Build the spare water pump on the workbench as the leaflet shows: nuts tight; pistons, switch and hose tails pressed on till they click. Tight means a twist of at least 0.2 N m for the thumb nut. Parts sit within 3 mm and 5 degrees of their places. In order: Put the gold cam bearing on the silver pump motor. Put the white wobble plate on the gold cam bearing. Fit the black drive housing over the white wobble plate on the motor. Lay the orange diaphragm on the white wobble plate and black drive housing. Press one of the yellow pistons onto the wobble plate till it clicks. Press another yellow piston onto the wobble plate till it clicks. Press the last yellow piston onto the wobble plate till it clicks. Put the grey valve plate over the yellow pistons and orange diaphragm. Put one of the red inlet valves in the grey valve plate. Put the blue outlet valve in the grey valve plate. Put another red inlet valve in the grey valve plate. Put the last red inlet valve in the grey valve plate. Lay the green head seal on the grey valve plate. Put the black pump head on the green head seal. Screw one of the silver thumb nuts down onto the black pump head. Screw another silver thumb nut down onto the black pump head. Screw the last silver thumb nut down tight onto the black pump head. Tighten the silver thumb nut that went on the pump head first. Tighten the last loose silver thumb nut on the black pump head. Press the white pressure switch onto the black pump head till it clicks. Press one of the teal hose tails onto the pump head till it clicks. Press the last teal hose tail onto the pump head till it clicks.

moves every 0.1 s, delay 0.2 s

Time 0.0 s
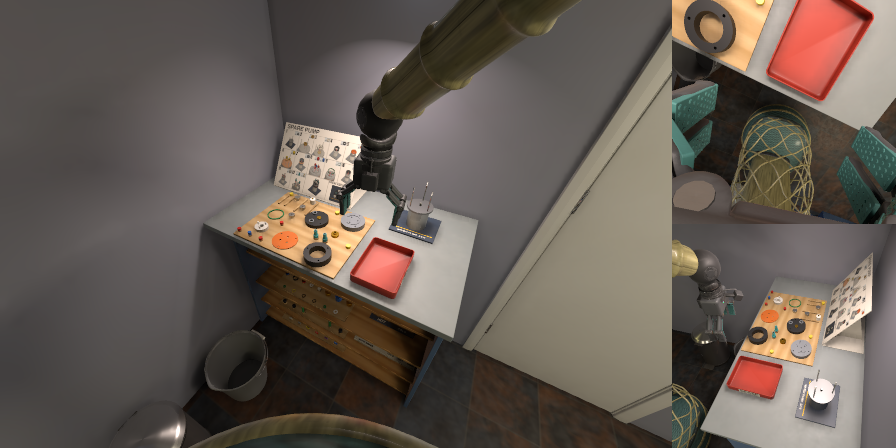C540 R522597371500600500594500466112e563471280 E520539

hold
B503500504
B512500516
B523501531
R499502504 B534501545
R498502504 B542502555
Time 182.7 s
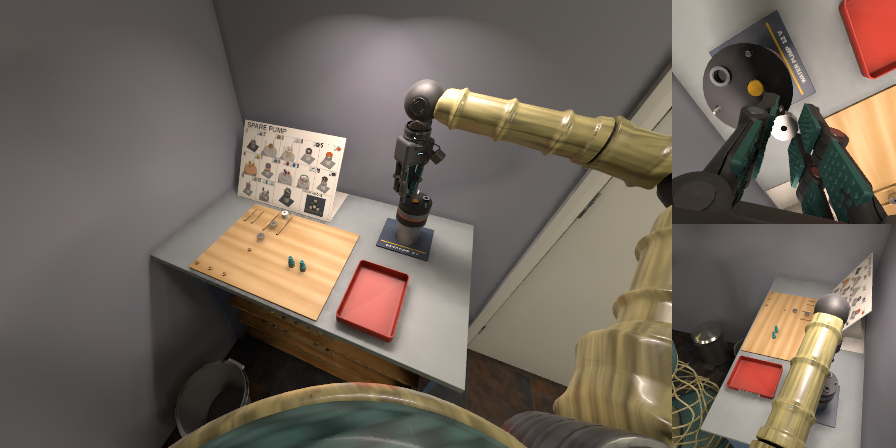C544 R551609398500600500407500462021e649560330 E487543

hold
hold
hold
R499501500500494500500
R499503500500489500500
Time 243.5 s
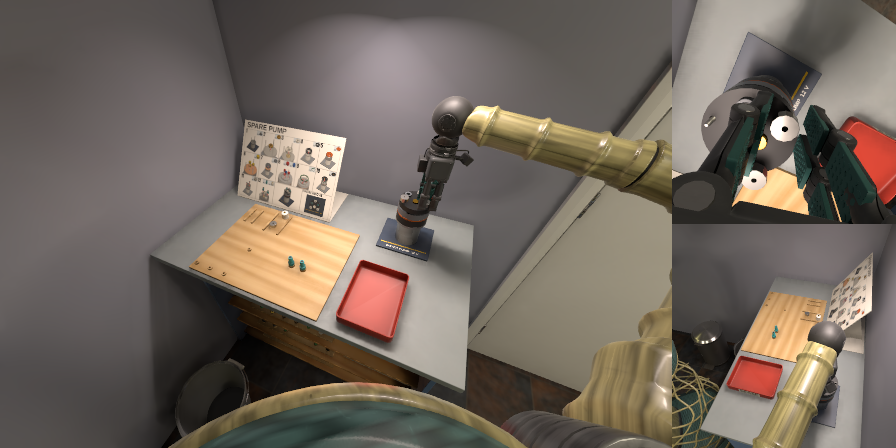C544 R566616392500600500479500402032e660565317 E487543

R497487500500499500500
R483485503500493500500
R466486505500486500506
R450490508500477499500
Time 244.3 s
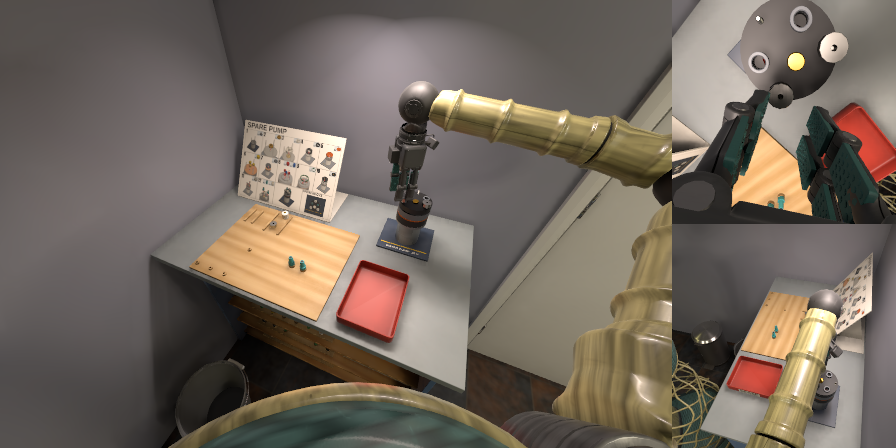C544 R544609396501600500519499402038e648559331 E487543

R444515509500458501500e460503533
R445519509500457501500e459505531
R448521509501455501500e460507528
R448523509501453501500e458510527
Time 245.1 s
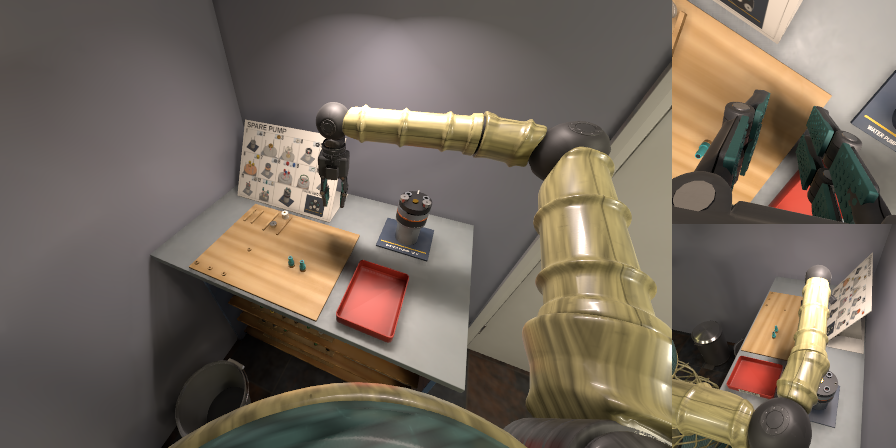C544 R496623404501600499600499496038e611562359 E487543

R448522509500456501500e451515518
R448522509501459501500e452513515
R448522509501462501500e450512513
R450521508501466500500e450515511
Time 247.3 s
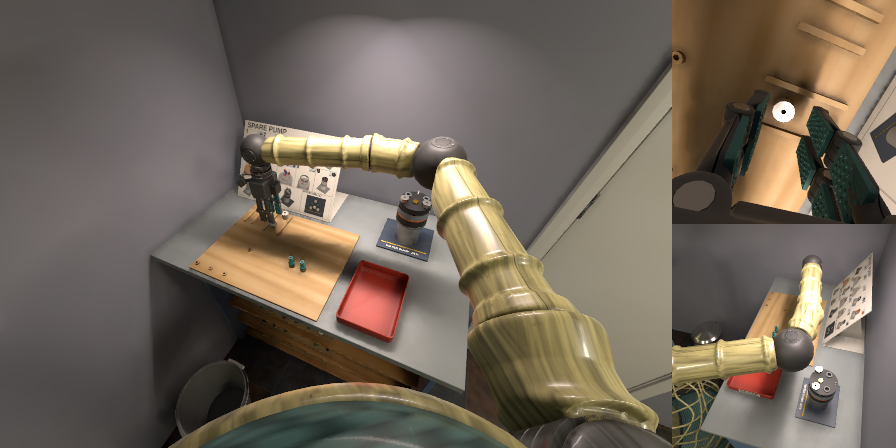C544 R445646413500600500533500594038e558576374 E487543

R500511499500491500500
R500517500500489500500e500510500
R500521500500489500500e499514501
R500518499500492500500
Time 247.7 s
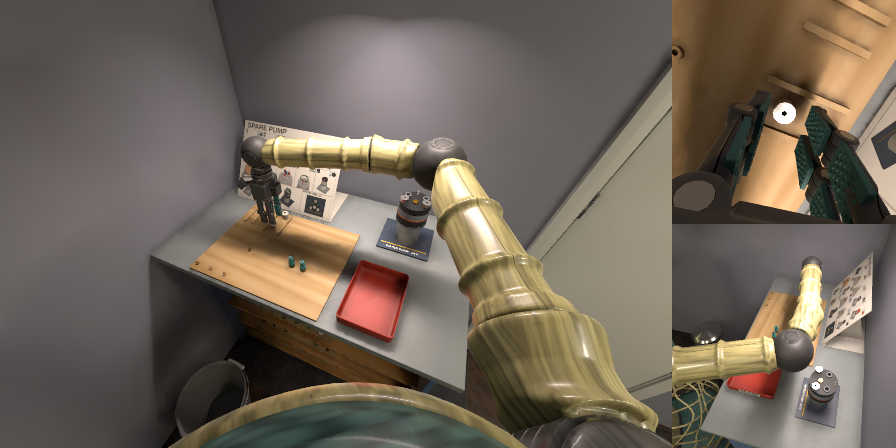C544 R445648413500600500527500596035e558577374 E487543

R499510500
hold
R500501500
R500500500500500500478
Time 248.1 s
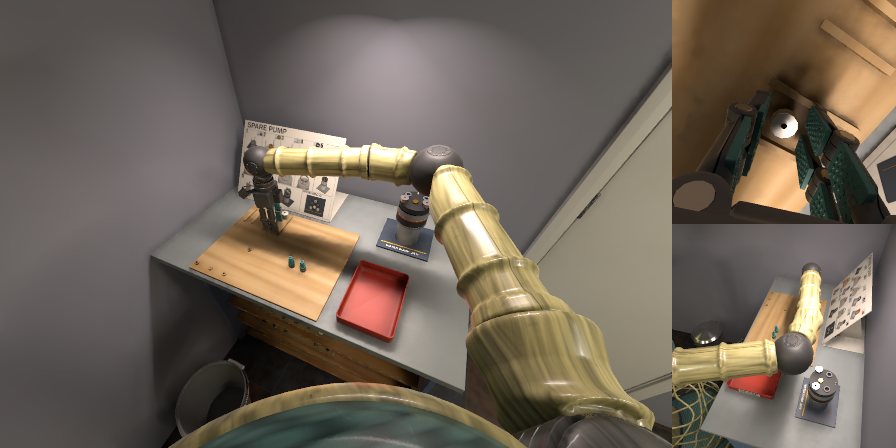C544 R445655412500600500516500599035e558581374 E487543

hold
hold
hold
hold
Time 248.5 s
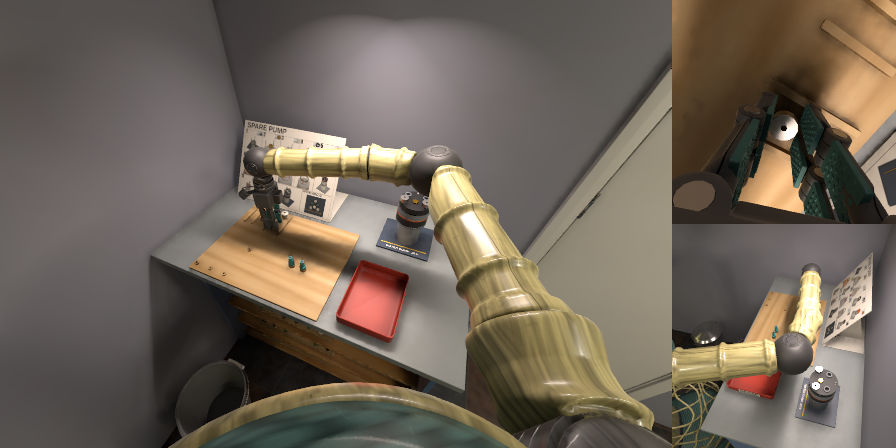C544 R445655412500600500516500599022e558581374 E487543

hold
R500494500
R500485500
R502472499e503487500
R507461499500499500500e510483499
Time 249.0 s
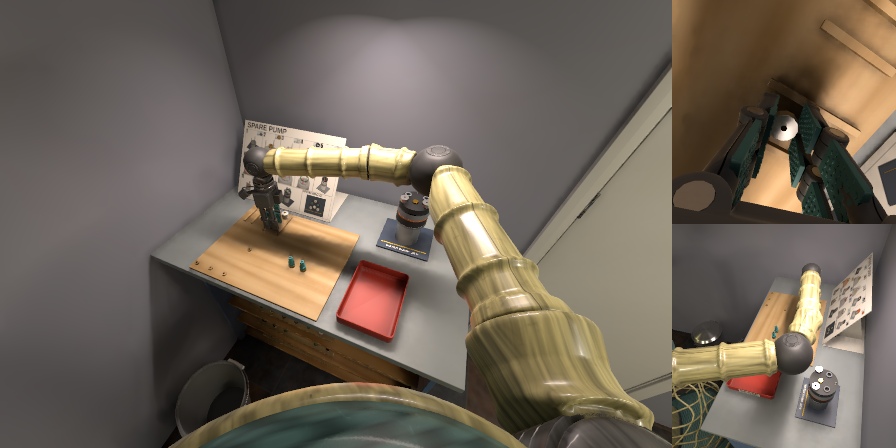C544 R445655412500600500516500599022e558581374 E487543

R524459499500493500500e524480498
R541463499500486500500e539482496
R553470498499480500500e550486493
R557476498499477500500e554489490
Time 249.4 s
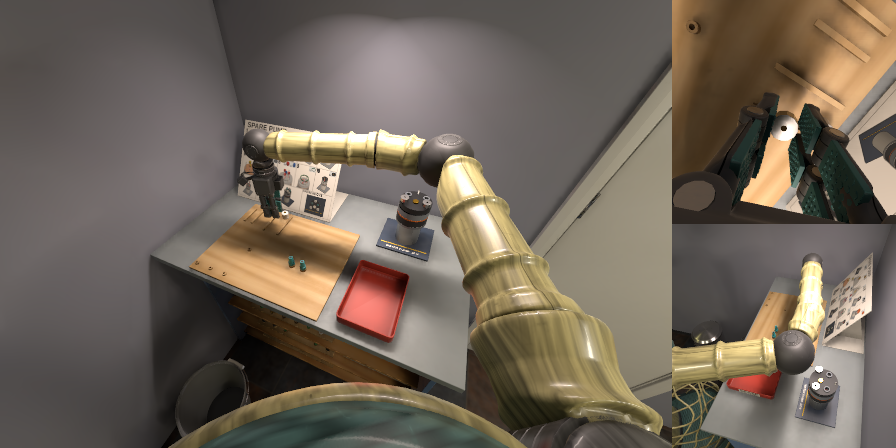C544 R450640412500600500512500599022e564573373 E487543

R558478498499473500500e553491488
R559478498499470499500e554493485
R559477498499468499500e552494483
R558478498499467500500e550494481
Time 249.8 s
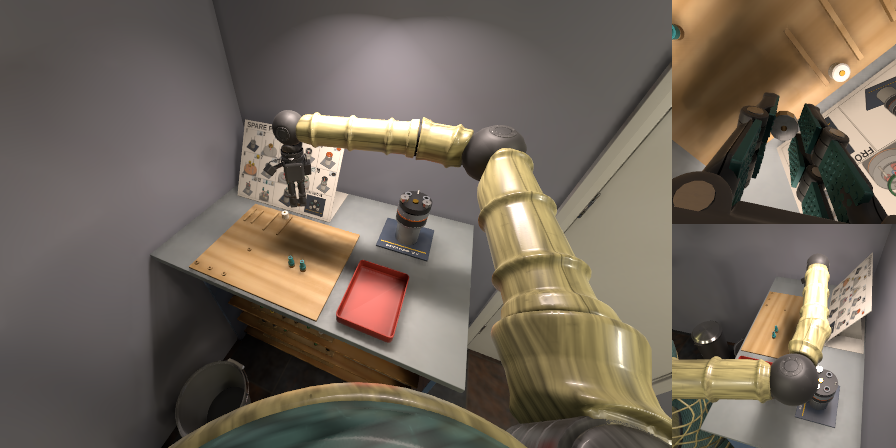C544 R473628412500600500478500598022e586568369 E487543

R558479498500465500500e549495479
R558478498500464499500e546496478
R558477498499465499500e543496477
R558478498499465499500e543499475
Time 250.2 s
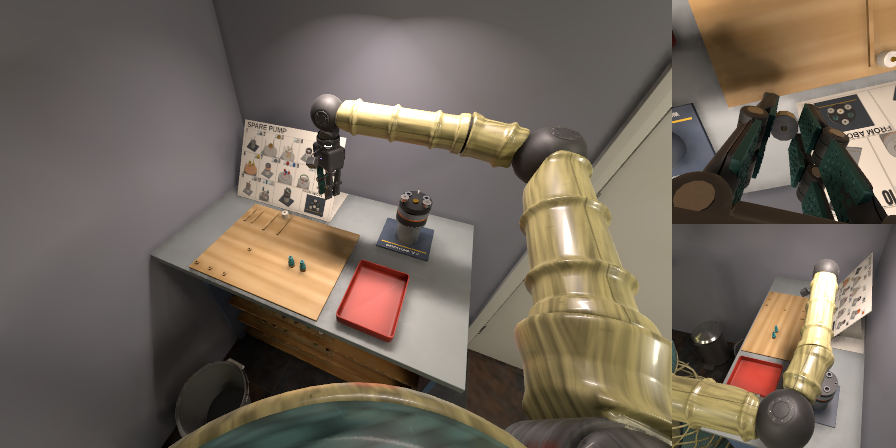C544 R498619411499600501435499576022e608565361 E487543

R559480498499467500500e541500474
R560482498499468500500e540499472
R561487498500469499500e540503470
R561492498500470499500e537505470
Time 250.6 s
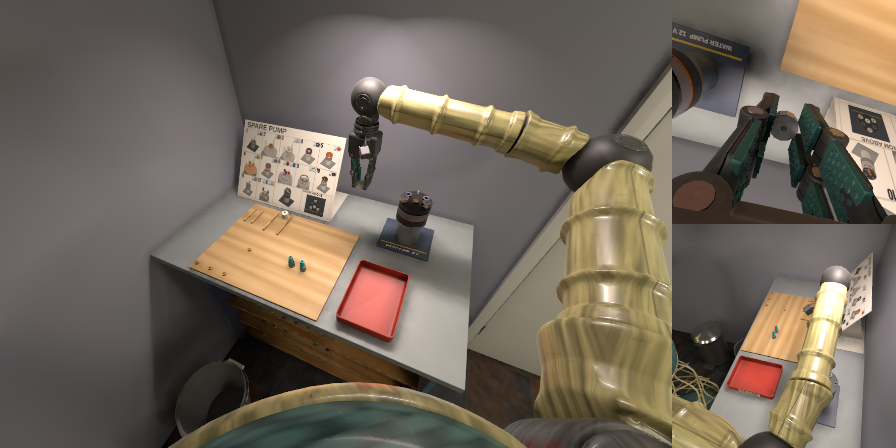C544 R523610410500600500406500534022e627565350 E487543

R557498499499474499500e535507470
R552501499499479500500e530506472
R543504499500485499500e523505477
R532505499500490499500e518507482
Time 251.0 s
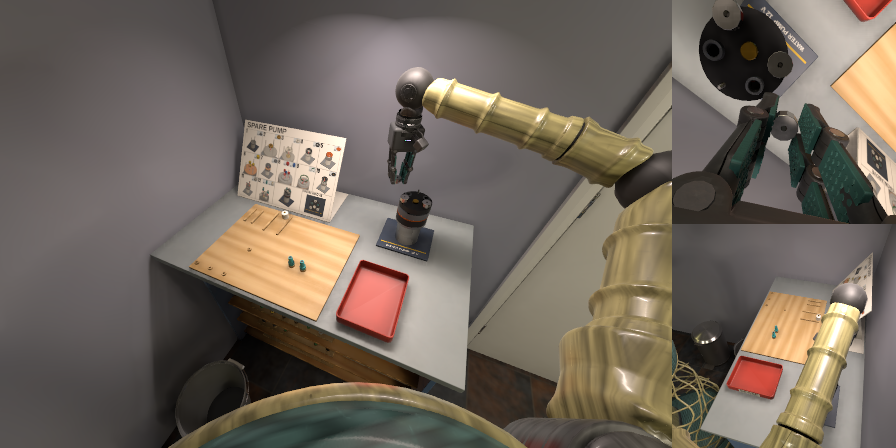C544 R549606410500600500400500491022e643567337 E487543

R519506499500495499500e511506489
R509507499500498500500e506501493
Re502500497
R500500500
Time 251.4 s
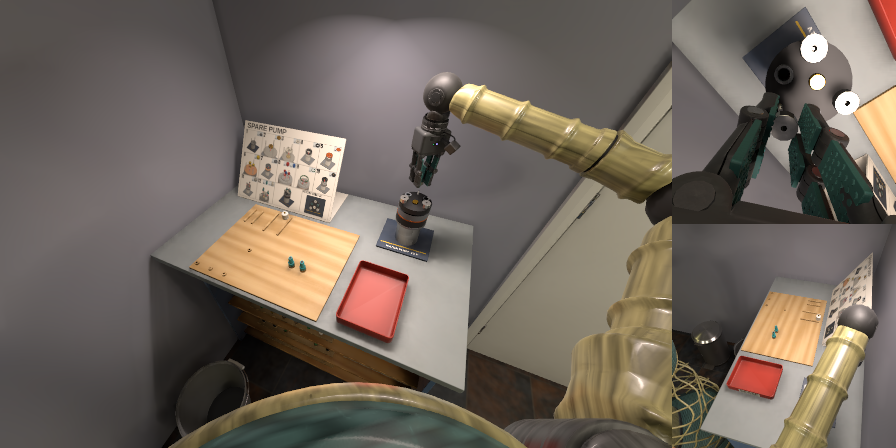C544 R564608409500600500403500475022e651570329 E487543

hold
hold
hold
hold
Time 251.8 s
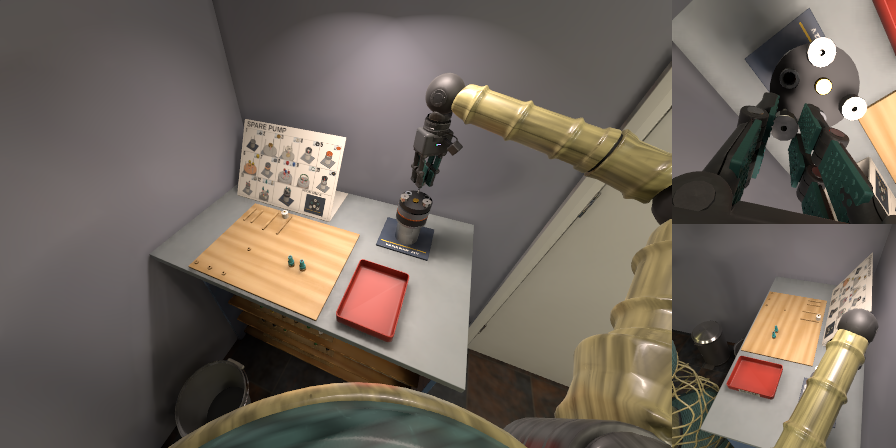C544 R565608409500600500403500475022e652568328 E487543

R498500499
hold
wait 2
R500500500500494500500
R499502500500489500500
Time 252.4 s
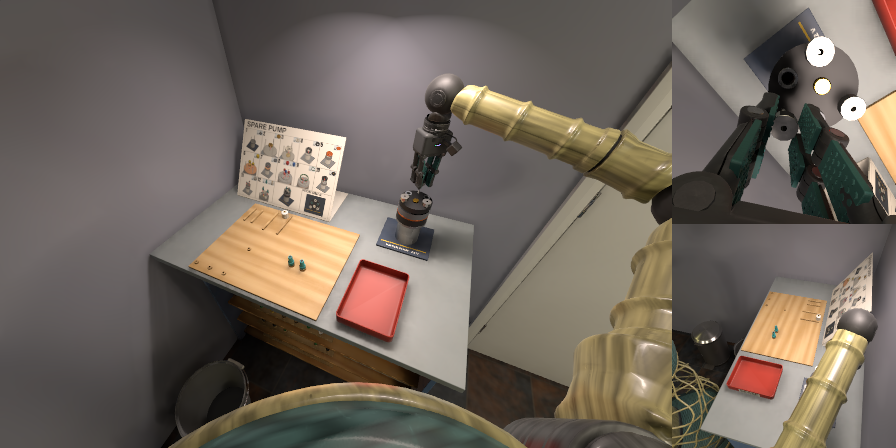C544 R565609409500600500403500475022e652568328 E487543

R499503499500486500500
R499504499500485499500
R499506500500490500500
R499508500500496500500
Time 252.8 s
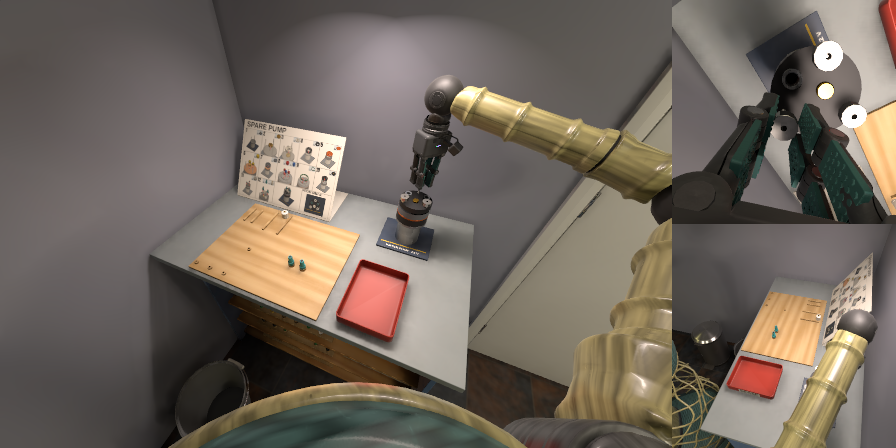C544 R564610409500600500408500462022e652568328 E487543

R500508500
R499507499e501506500
R499504499
hold
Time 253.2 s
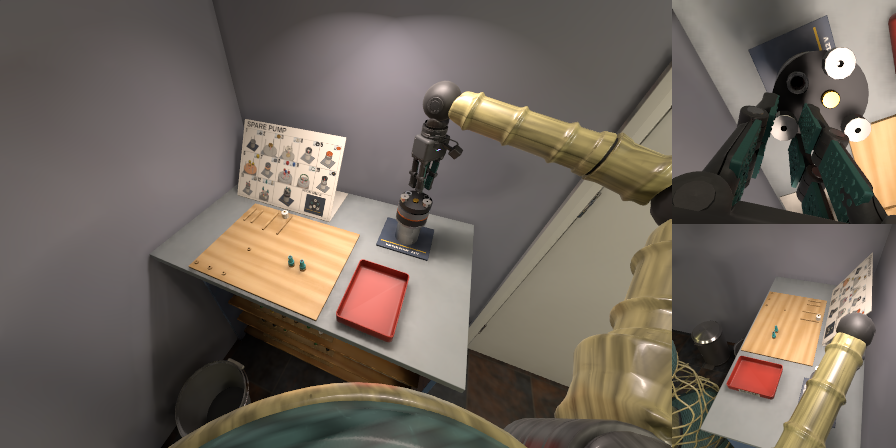C544 R564613409501600499412500453022e652569328 E487543

hold
R499500500500514500500
R499500500500529500500
R499500500501540500500e500501500
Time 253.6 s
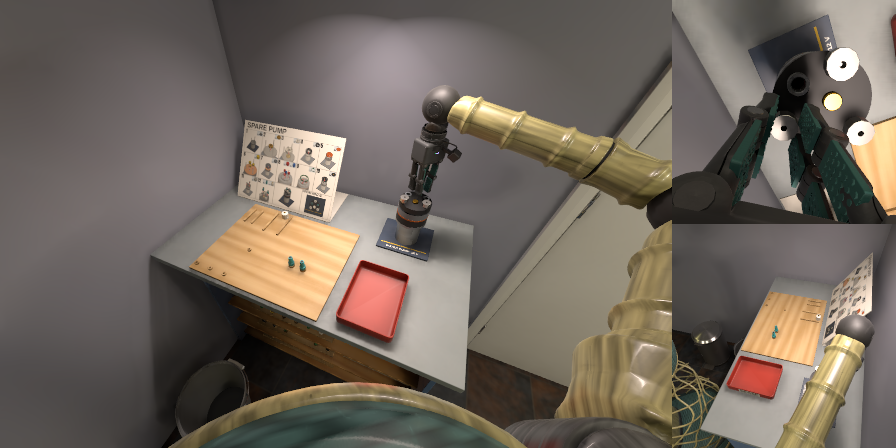C544 R565615409501600500412501453022e652571328 E487543

R499500500501547500500
R499500500500550500500
R499500500500551500500e500500500
R499500500500550499500
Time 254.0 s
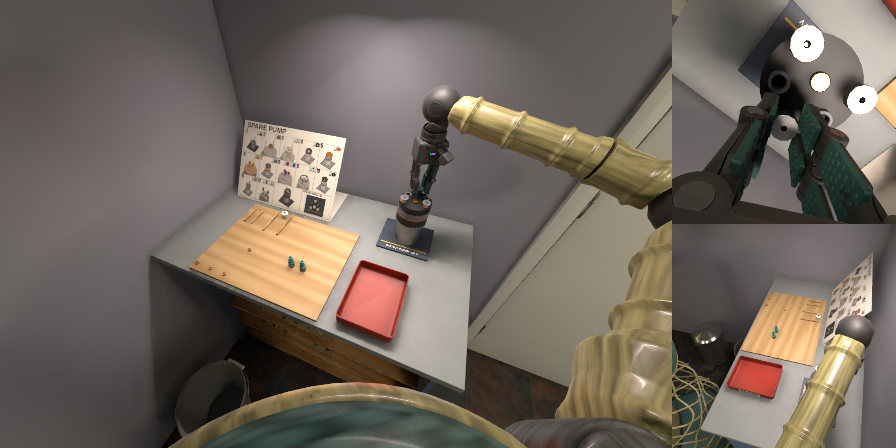C544 R564615409500600500400500507022e652571328 E487543

R499500500500551499500
R499500500501551499500e500499500
R499500500501551500500
R499500500500551500500e500500500
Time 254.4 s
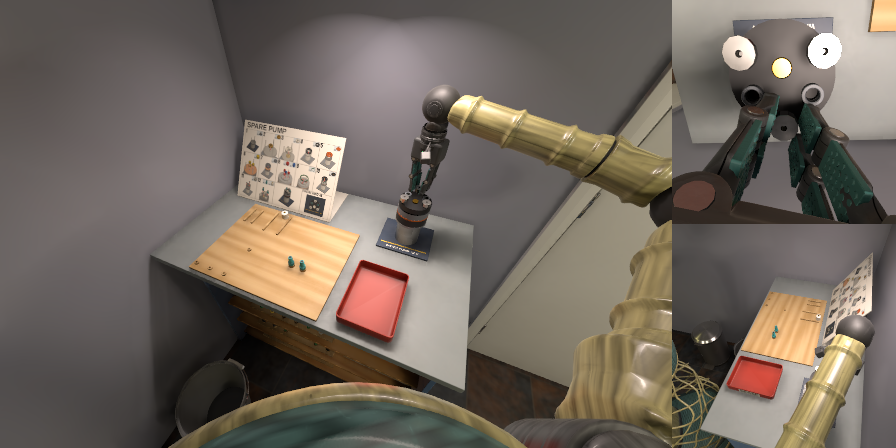C544 R564614409500600500432501574022e652570328 E487543

R499500500500552500500
R499500500500551500500e500500500
R499500500500551499500
R499500499500551499500e500499500
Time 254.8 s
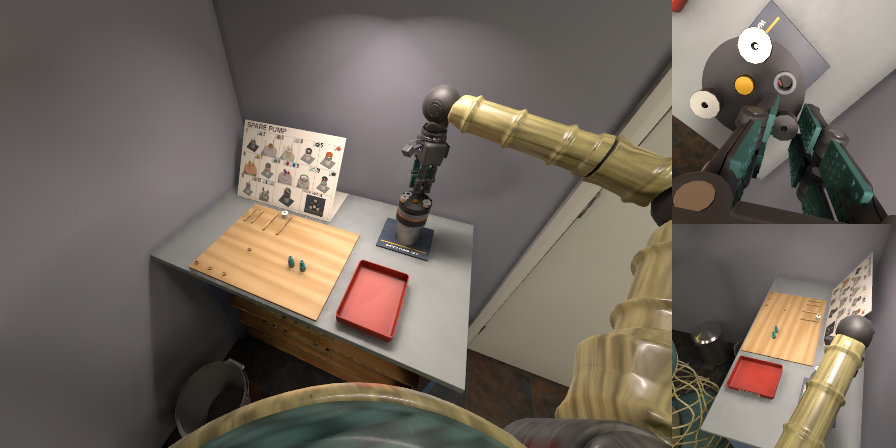C544 R564614409500600500502500600022e652569328 E487543

R499500500501551500500
R499500499501551500500e500501500
R499500500500551499500
R499500500500551500500
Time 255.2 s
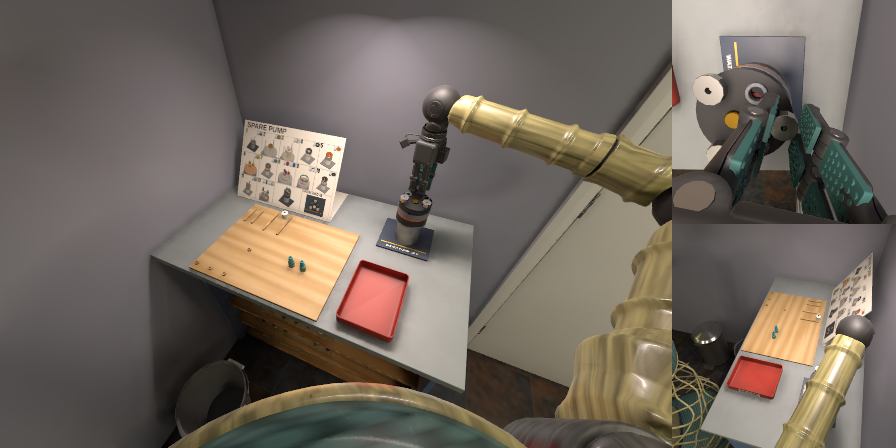C544 R565615409500600500571500571022e652569328 E487543

R499500500500551500500e500500500
R499500499500551499500
R499500499500550499500
R499500499500550500500e500500500
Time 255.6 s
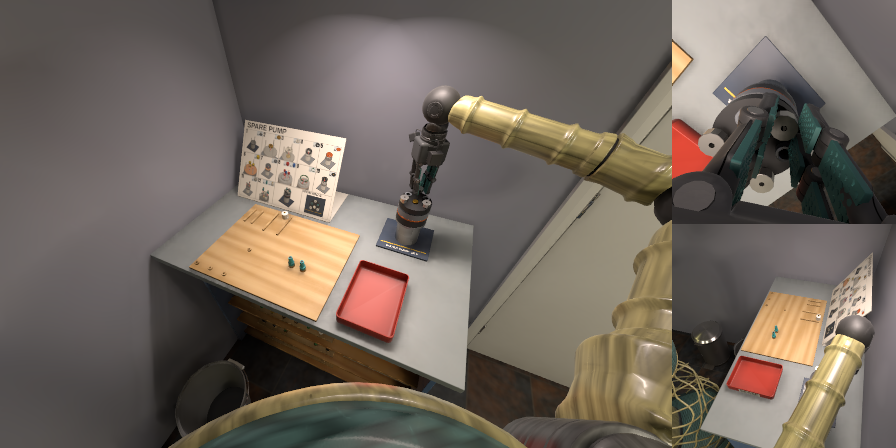C544 R565615409500600500600500502022e652569328 E487543

R499500500500551500500
R499500500500551499500
R499500500500551499500e500500500
R499500500500551500500
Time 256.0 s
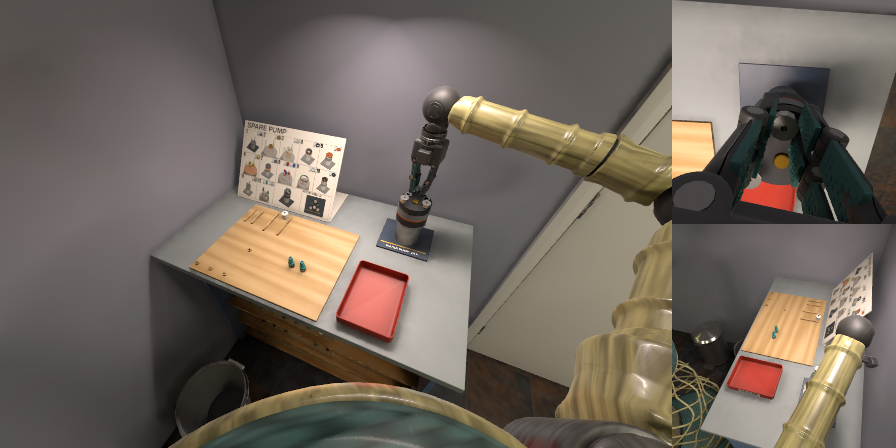C544 R565615409500600500574500433022e652568328 E487543

R499500499501551500500
R499500499501545499500e500500500
R499500500500535500510
R499500500500521500500
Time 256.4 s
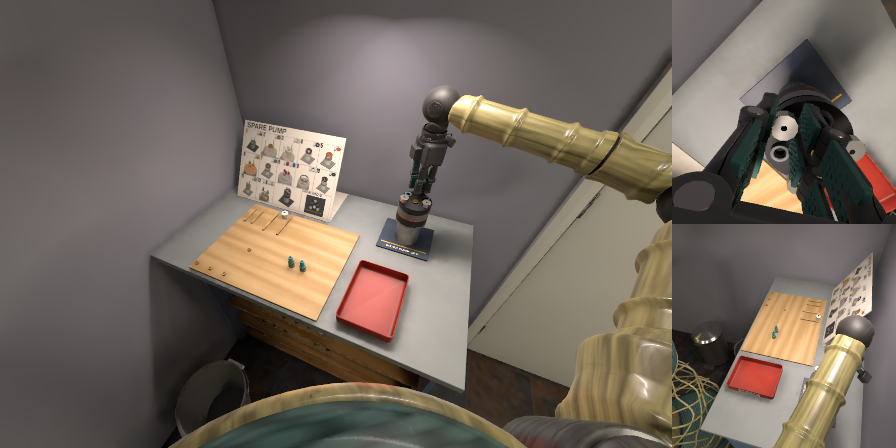C544 R564615409500600500507500400022e652567328 E487543

R499499499500509500500
hold
hold
hold
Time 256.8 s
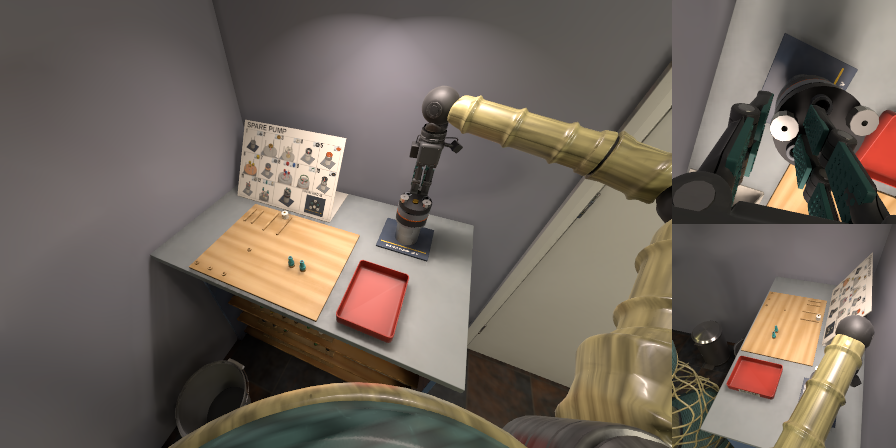C544 R564615409501600500472500404032e652567328 E487543

R499500500500486500500
R499500500500471500500
R499499500500460500500e500502500
R500499499500453500500
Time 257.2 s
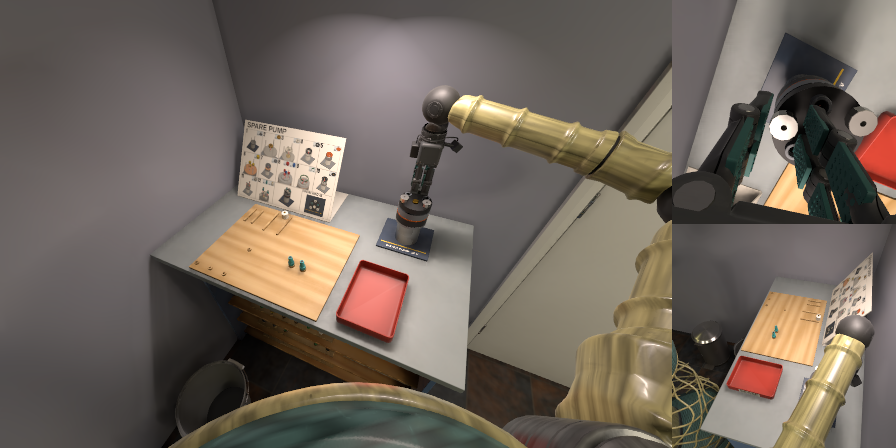C544 R564615409500600500480500402032e652567328 E487543

R500500499500450500500e500502500
R499499500500449500500
R499500500500449500500e500504501
R499499500500449500500
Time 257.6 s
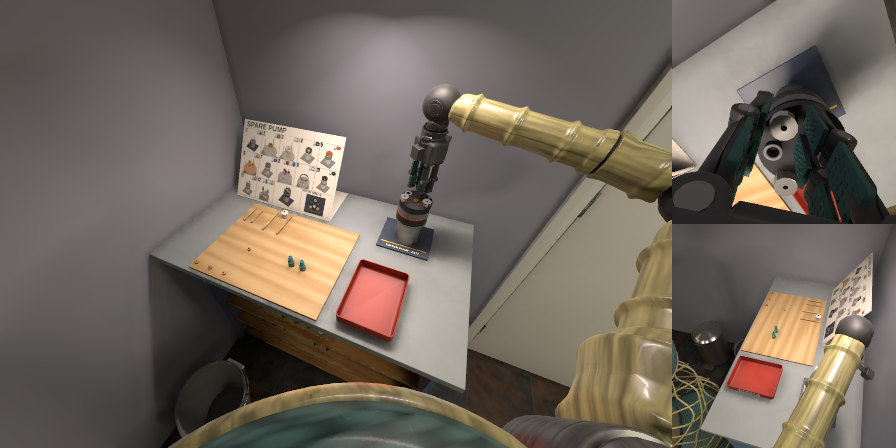C544 R564614409501600500544500410032e652566328 E487543

R500500499499449500500
R499500499500449500500e499501501
R499500500500449500500
R500500500500449500500e500505501
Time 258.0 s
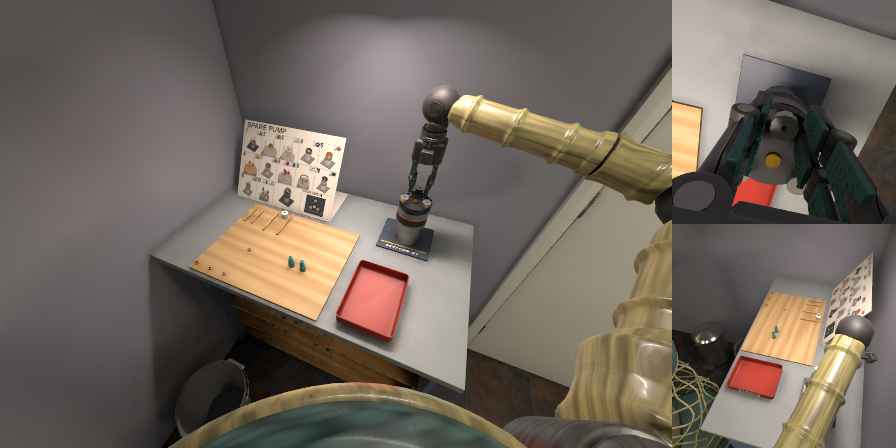C544 R564614409501600500594499466032e652567328 E487543

R499499500500449500500
R499500499500450500500
R499499499500450500500e500502500
R499499499500449500500
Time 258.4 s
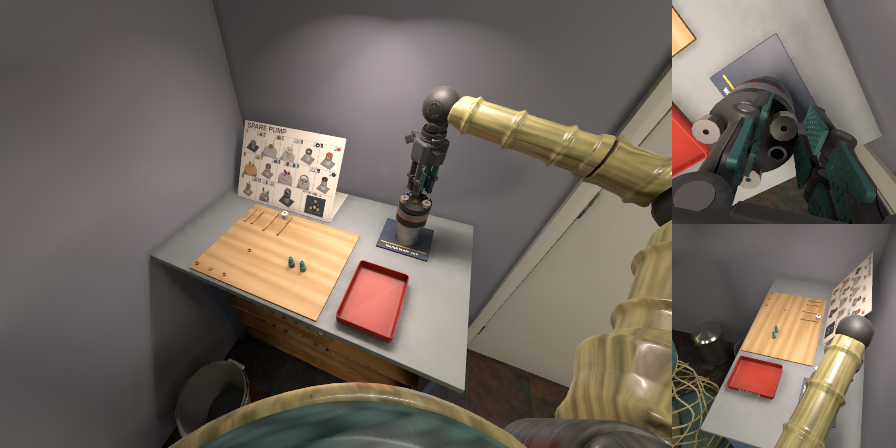C544 R564615409501600500591499541032e652569328 E487543

R500500500499449500500
R500499500499449500500e499501501
R499500500500449500500
R499500499500450500500e501502499
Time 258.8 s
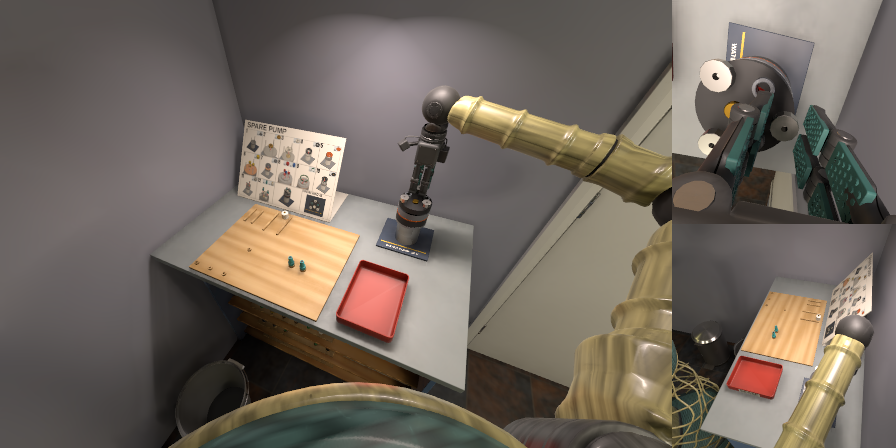C544 R564615409501600500538500592032e652569328 E487543

R499499499500450500500
R499499500500449500500e500504501
R499499500500449501500
R500500499499449501500
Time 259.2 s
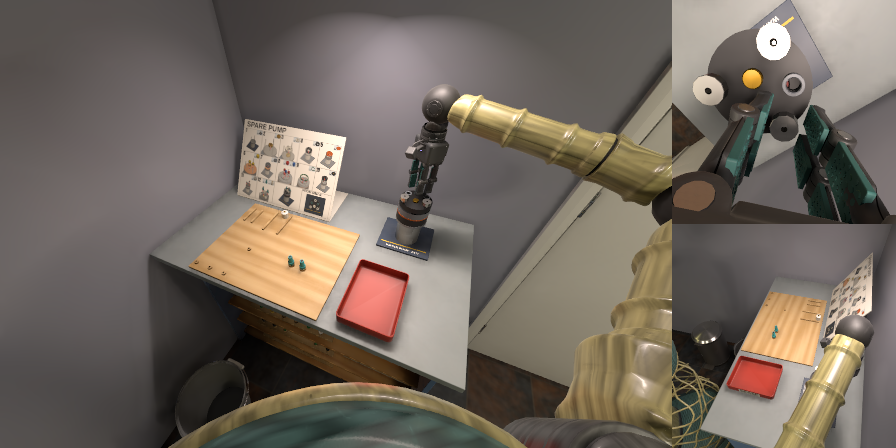C544 R564614409501600500464500593032e652569328 E487543

R500500499500449500500e500502500
R499499500500449500500
R499500500500449500500
R499499500500449500500e500501500
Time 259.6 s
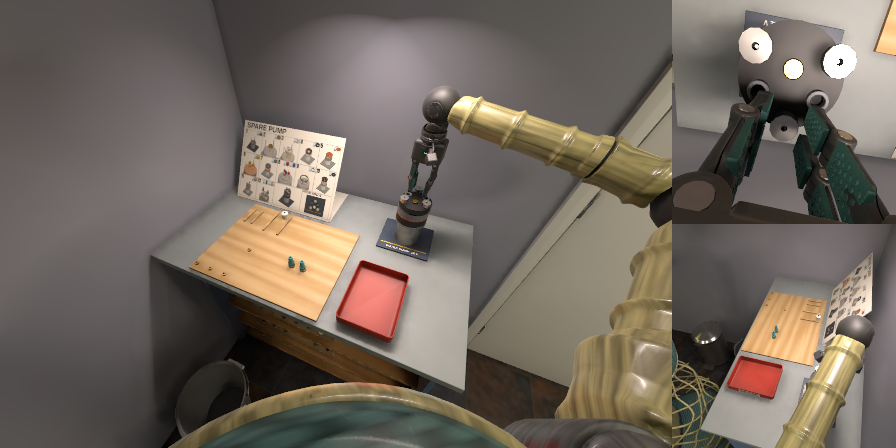C544 R564615409500600500409500542032e652570328 E487543

R500499499500456500500
R500499499500466500481
R499499500500479500500
R499500499500491500500
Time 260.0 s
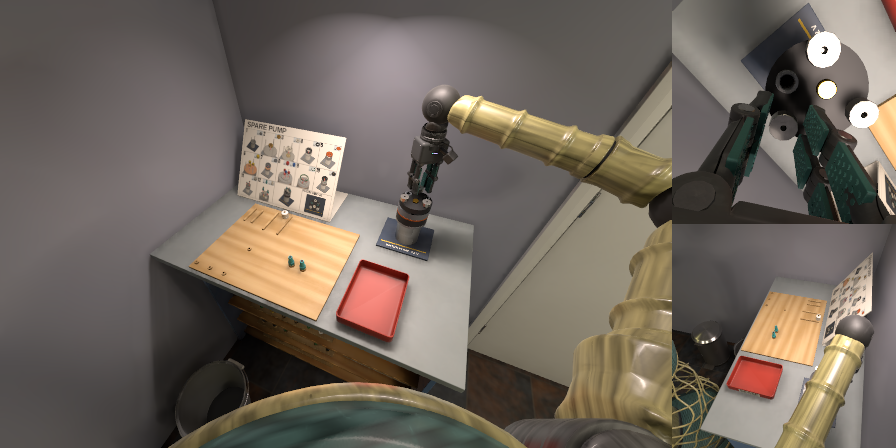C544 R564614409501600500404501471032e652570328 E487543

Re500505501
hold
R499500500
hold
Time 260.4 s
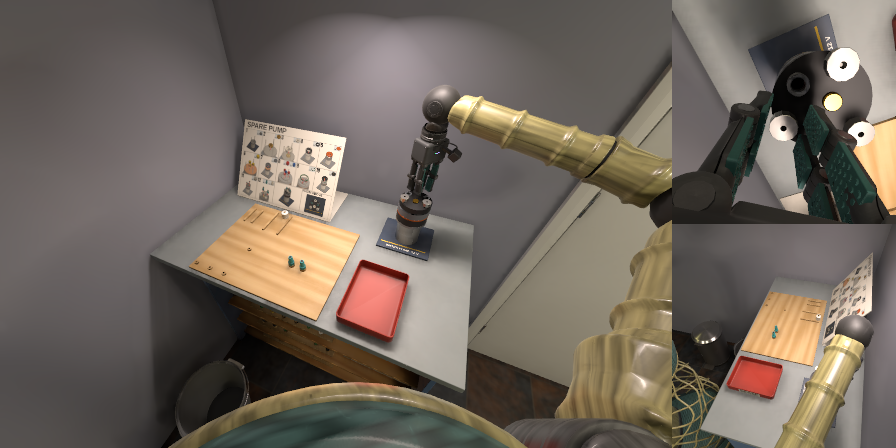C544 R565615409501600500412501453032e652571328 E487543

hold
hold
hold
R499500500500514500500
R499500500500529500500
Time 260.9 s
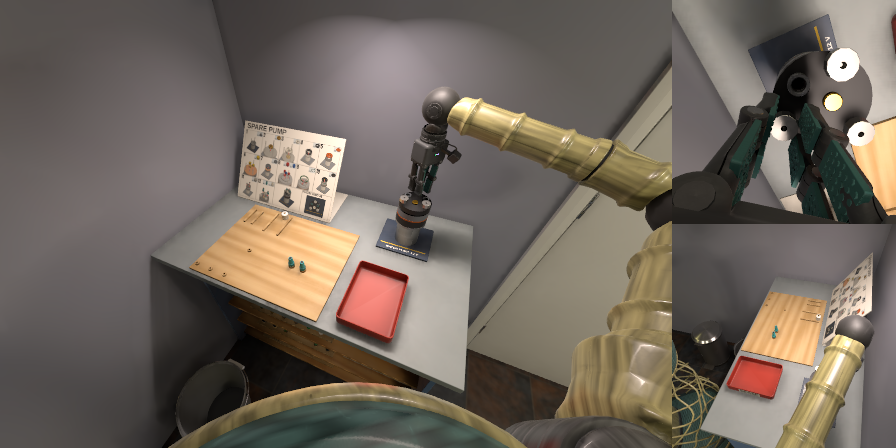C544 R564615409501600500412500453022e652572328 E487543

R499500500500540500500
R499500500500547500500e500501500
R499500500500550499500
R499500500500551499500
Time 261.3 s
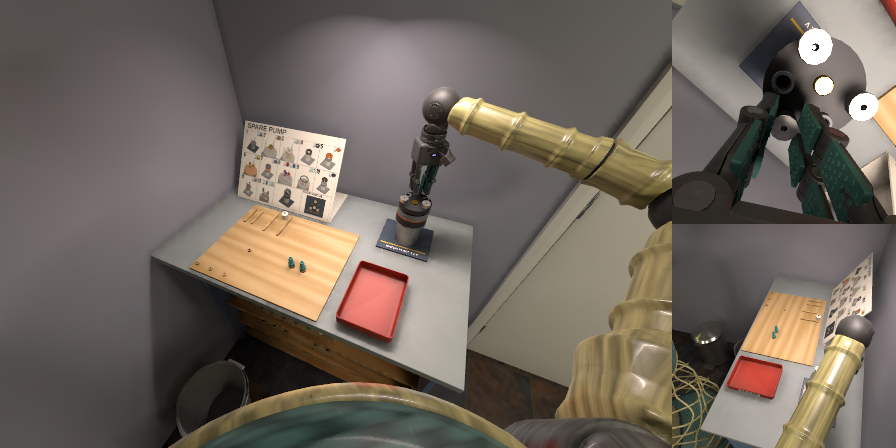C544 R565615409500600500400500497022e652571328 E487543

R499500500500551499500e500499500
R499500500501551499500
R499500500501551499500e500500500
R499500500500551500500
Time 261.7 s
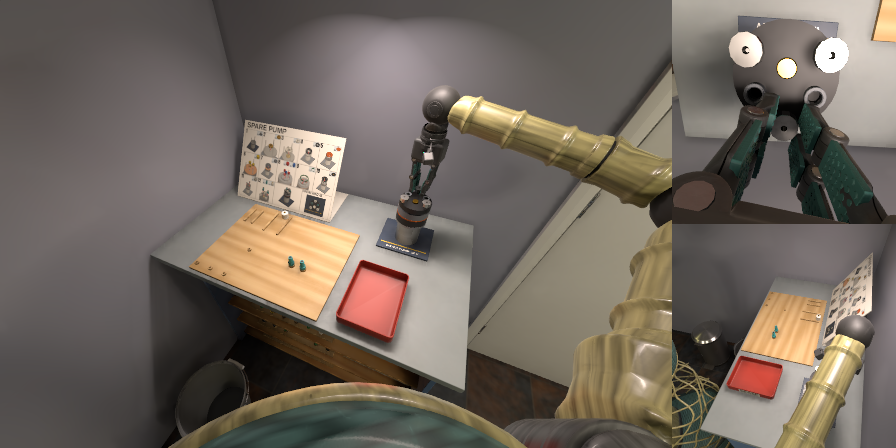C544 R565615409500600500426500567022e652570328 E487543

R499500500500551500500e500500500
R499500500500551500500
R499500500500551499500
R499500500500550499500e500499500
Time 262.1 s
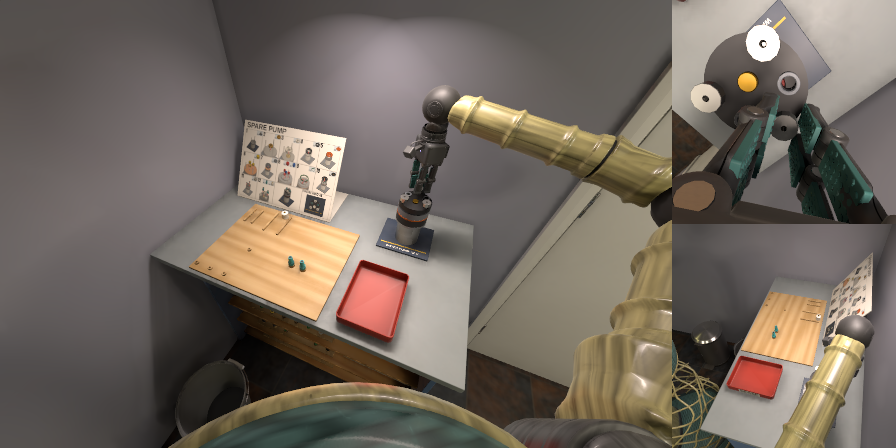C544 R564615409500600500493500600022e652570328 E487543

R499500500500551500500
R499500499500551500500e500500500
R499500499500551500500
R499500499500550499500e500500500
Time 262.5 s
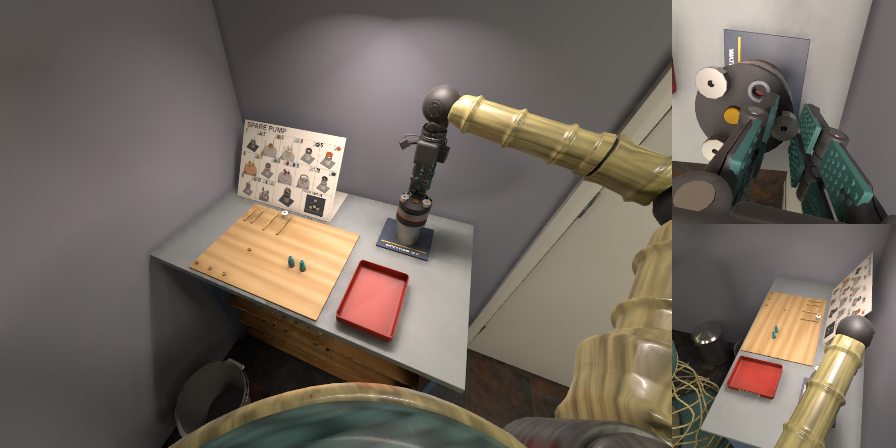C544 R564614409500600500564500577022e652569328 E487543

R499500499500551499500
R499500499500551499500e500499500
R499500499501551499500
R499500499501551499500e500500500
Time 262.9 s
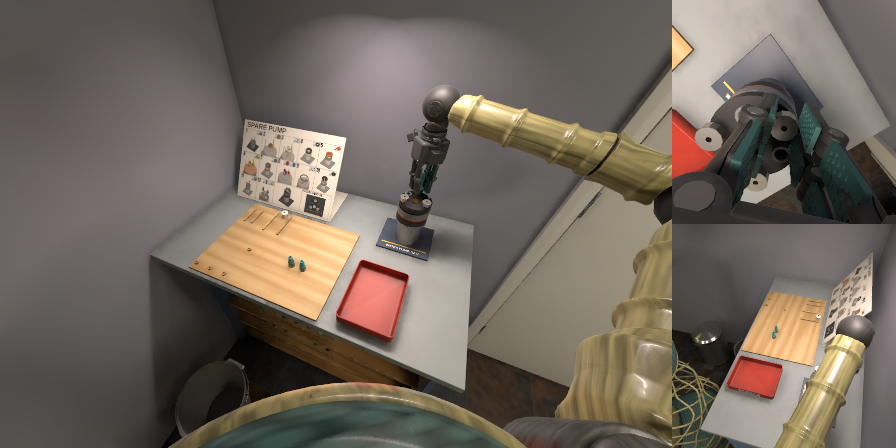C544 R564614409500600500599500512022e652568328 E487543

R499500499500551500500
R499500499500551500500e500500500
R499500499500550500500
R499500499500551500500e500500500
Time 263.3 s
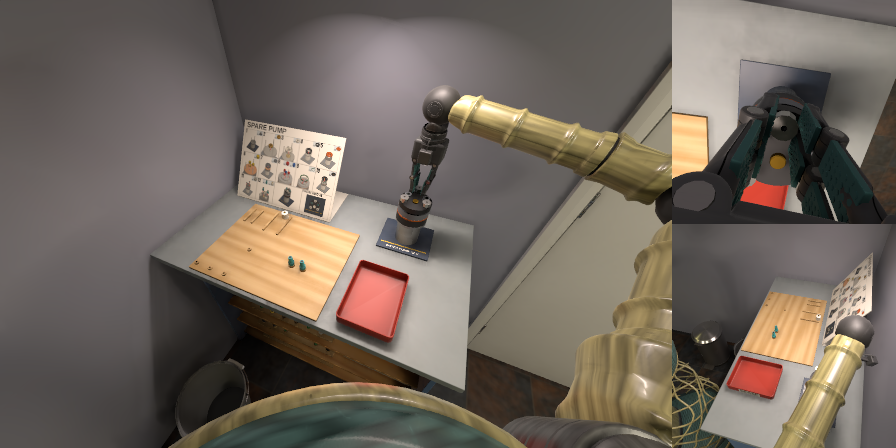C544 R565615409500600500580500440022e652568328 E487543

R499500499500551500500
R499500499500550500500
R499500499500544499500e499500501
R499500500500535499510
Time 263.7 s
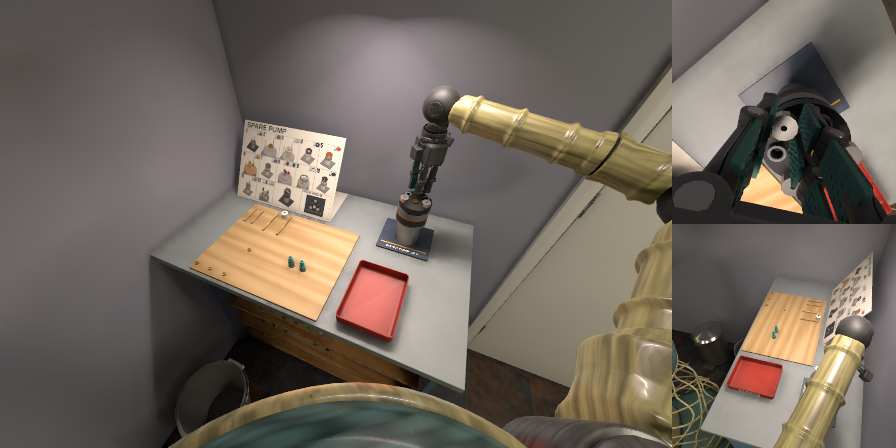C544 R565615409500600500516500401022e652567328 E487543

R499500500500522500500
hold
R499499499500502500500
hold
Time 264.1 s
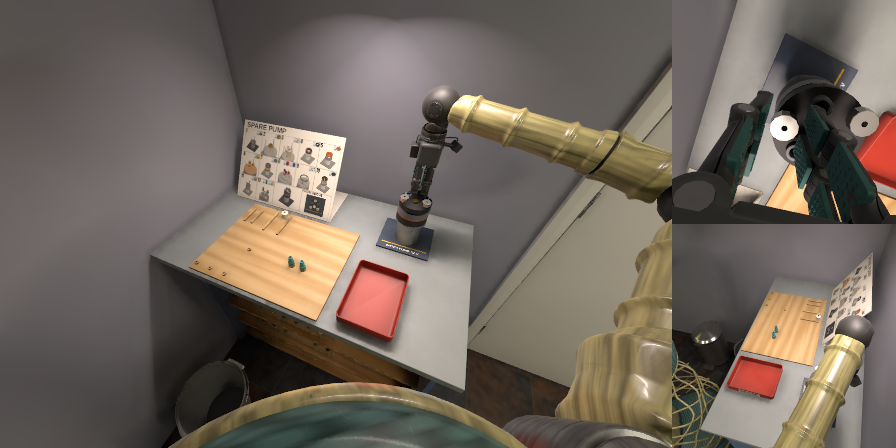C544 R565615409501600500472500404032e652567328 E487543

hold
R499499500500497500500
R499499500500486500500
R500500500500473500500
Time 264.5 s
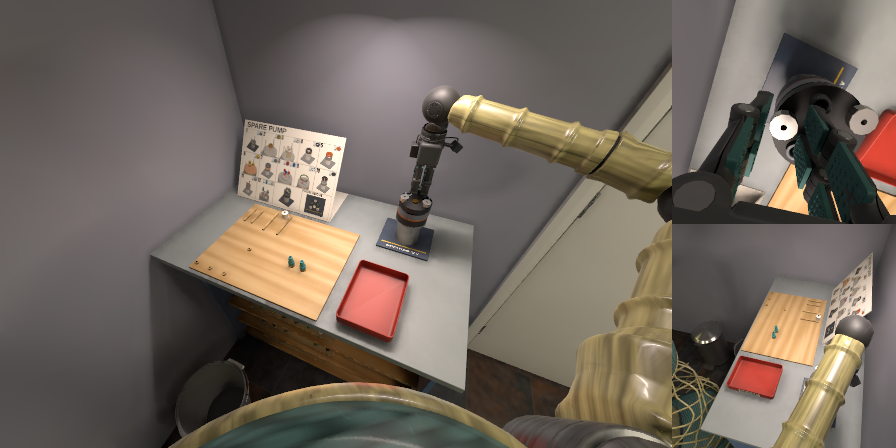C544 R564615409501600500472500404032e652567328 E487543

R500500499500461500500e500502500
R499500499500453500500
R499500500500450500500e500504501
R499499500500449500500
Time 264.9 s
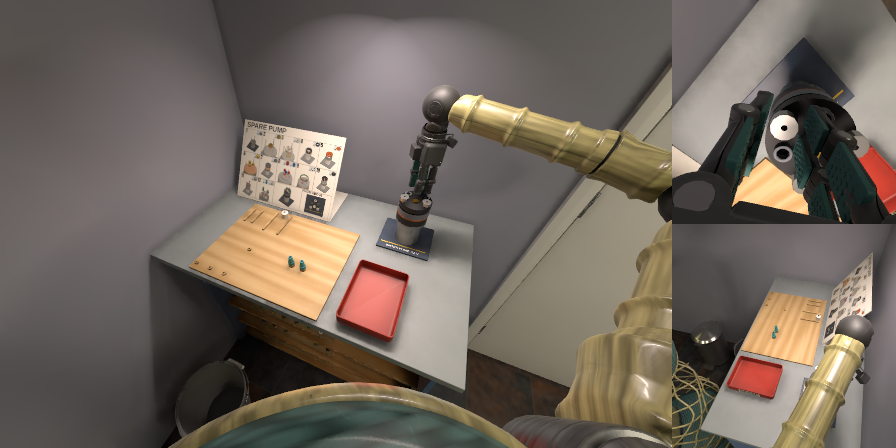C544 R564614409501600500517500402032e652566328 E487543

R500500499499449500500e499501501
R500499499499449500500
R499499500500450500500e500504501
R499499500500449500500
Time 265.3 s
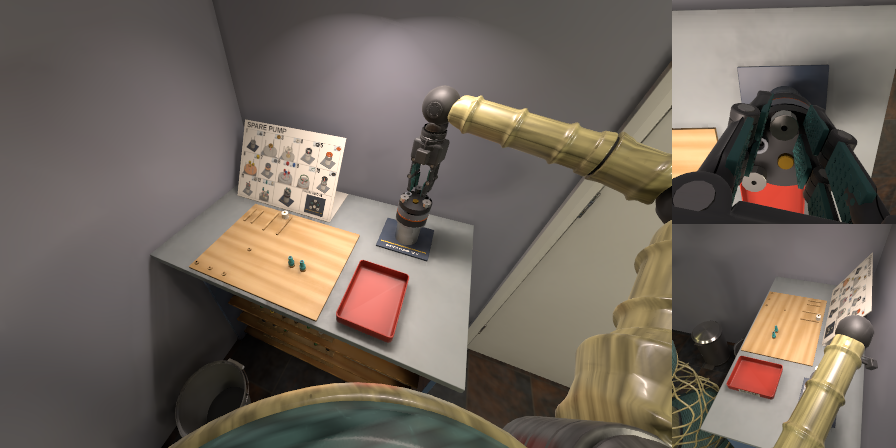C544 R565614409501600500581499441032e652567328 E487543

R499501499500449500500
R499500500500449500500e500502500
R499499500500449500500
R499499500500449500500e500502500
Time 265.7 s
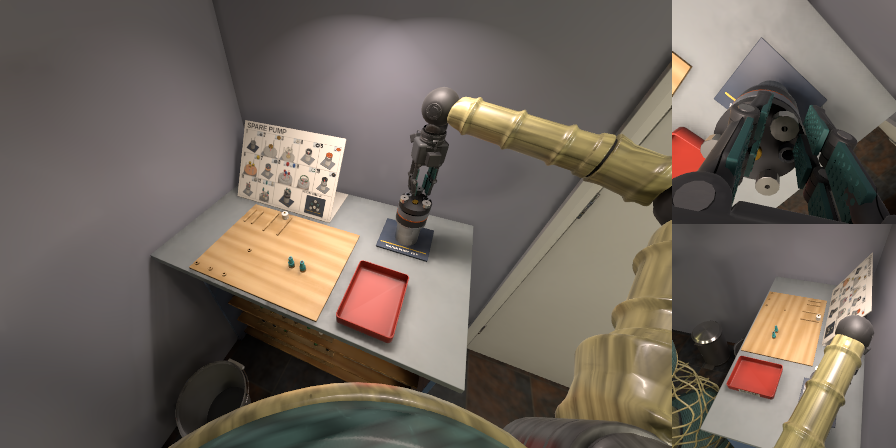C544 R564615409501600500599499513032e652568328 E487543

R500499499500449500500
R500499499500449500500e500502500
R499499500500449500500
R499500500499449500500e500504501
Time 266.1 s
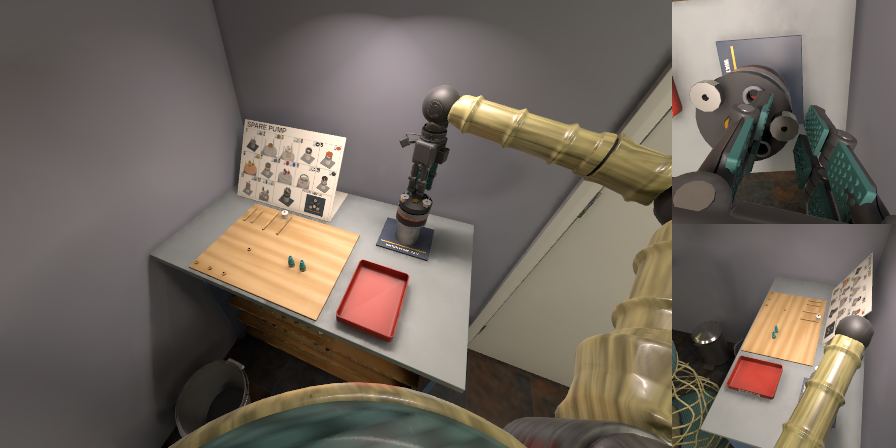C544 R565614409501600500563499578032e652568328 E487543

R499500500499449500500
R499500499500449500500
R500499499500449500500e501502499
R500499499500450500500
